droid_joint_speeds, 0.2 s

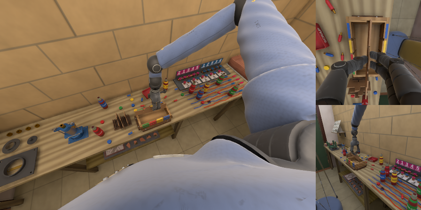R joints 97 31 -124 121 -57 -7 -10, 574 -116 989, -6 6 -100, -100 -8 5, 0, tips 0 -11 176, 15 10 178, -15 10 178. Torso joints 917. Base. Head -15 57. Camera 125 -25 1719, 52 -14 -84, -26 -97 0

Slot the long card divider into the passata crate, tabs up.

[-0.13, 0.07, 0.00, -0.08, 0.01, -0.06, -0.32, 1.00, 0.000, 0.000, 0.000, 0.000, 0.000, 0.000, 0.000, 0.000, 0.000, 0.016, 0.000, 0.000, 0.00, 0.00, 0.00]
